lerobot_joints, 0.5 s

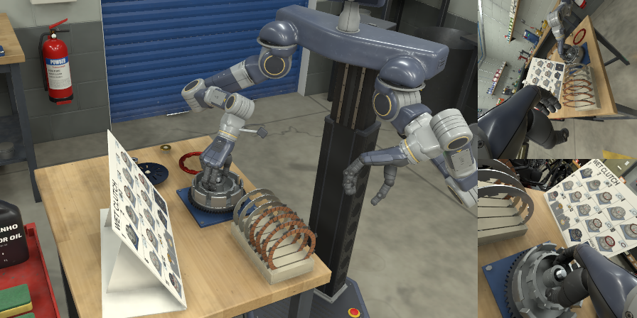R joints 56 56 -94 125 28 -85 56, 421 -136 68, 1 -1 -100, 99 11 1, 42, tips 15 18 125, 24 76 125, 6 74 125, -10 43 56, -22 42 51. L joints 70 71 -42 93 104 -103 -67, 440 322 271, 37 -4 -93, -10 99 -8, 40, tips 15 -19 124, 21 -74 126, 4 -75 125, -12 -75 122, -28 -77 109. Torso joints 630. Base. Camera 1387 705 950, -67 -53 -53, -65 76 5
{"right_j1.pos": 56.2, "right_j2.pos": 56.5, "right_j3.pos": -94.1, "right_j4.pos": 124.5, "right_j5.pos": 27.8, "right_j6.pos": -85.1, "right_j7.pos": 56.1, "right_grip.pos": 44, "right_thumb_x.pos": 15.2, "right_thumb_y.pos": 17.7, "right_thumb_z.pos": 124.8, "right_index_x.pos": 23.6, "right_index_y.pos": 75.6, "right_index_z.pos": 125.3, "right_middle_x.pos": 6.2, "right_middle_y.pos": 74.1, "right_middle_z.pos": 124.8, "right_ring_x.pos": -9.8, "right_ring_y.pos": 43.2, "right_ring_z.pos": 56.0, "right_little_x.pos": -21.6, "right_little_y.pos": 41.9, "right_little_z.pos": 51.1, "left_j1.pos": 70.0, "left_j2.pos": 71.1, "left_j3.pos": -42.0, "left_j4.pos": 93.0, "left_j5.pos": 103.8, "left_j6.pos": -102.6, "left_j7.pos": -66.8, "left_grip.pos": 42, "left_thumb_x.pos": 15.0, "left_thumb_y.pos": -19.0, "left_thumb_z.pos": 124.1, "left_index_x.pos": 20.8, "left_index_y.pos": -73.8, "left_index_z.pos": 125.5, "left_middle_x.pos": 4.2, "left_middle_y.pos": -74.6, "left_middle_z.pos": 125.2, "left_ring_x.pos": -12.3, "left_ring_y.pos": -75.3, "left_ring_z.pos": 121.6, "left_little_x.pos": -27.9, "left_little_y.pos": -77.0, "left_little_z.pos": 109.4, "t1.pos": 630.1, "forward.pos": 0.0, "left.pos": 0.0, "turn_left.pos": 0.0}

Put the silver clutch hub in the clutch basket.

{"right_j1.pos": 54.1, "right_j2.pos": 59.3, "right_j3.pos": -87.0, "right_j4.pos": 125.9, "right_j5.pos": 33.5, "right_j6.pos": -88.7, "right_j7.pos": 54.6, "right_grip.pos": 49, "right_thumb_x.pos": 15.2, "right_thumb_y.pos": 16.0, "right_thumb_z.pos": 124.8, "right_index_x.pos": 23.8, "right_index_y.pos": 77.5, "right_index_z.pos": 125.3, "right_middle_x.pos": 6.2, "right_middle_y.pos": 79.7, "right_middle_z.pos": 125.6, "right_ring_x.pos": -9.8, "right_ring_y.pos": 42.2, "right_ring_z.pos": 60.6, "right_little_x.pos": -21.1, "right_little_y.pos": 40.9, "right_little_z.pos": 54.6, "left_j1.pos": 70.1, "left_j2.pos": 71.1, "left_j3.pos": -42.0, "left_j4.pos": 93.1, "left_j5.pos": 103.8, "left_j6.pos": -102.6, "left_j7.pos": -66.7, "left_grip.pos": 42, "left_thumb_x.pos": 15.3, "left_thumb_y.pos": -19.7, "left_thumb_z.pos": 124.5, "left_index_x.pos": 20.8, "left_index_y.pos": -74.0, "left_index_z.pos": 125.6, "left_middle_x.pos": 4.2, "left_middle_y.pos": -73.8, "left_middle_z.pos": 125.3, "left_ring_x.pos": -12.4, "left_ring_y.pos": -75.4, "left_ring_z.pos": 121.6, "left_little_x.pos": -27.8, "left_little_y.pos": -77.5, "left_little_z.pos": 109.3, "t1.pos": 630.2, "forward.pos": -0.2, "left.pos": -0.1, "turn_left.pos": 0.0}
